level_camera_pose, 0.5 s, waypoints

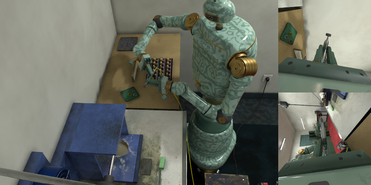R -36 1135 1242, 35 24 -91, -30 94 13, 16. L -54 1137 1178, -92 1 39, -1 -100 0, 15. Base. Camera 1358, -7 72 69, 100 10 0
R491784561535524409470594513016 L487784544408501539499400500015 B500500500

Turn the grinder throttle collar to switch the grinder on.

R491783560535523409470595512040 L486785545408501539499400500000
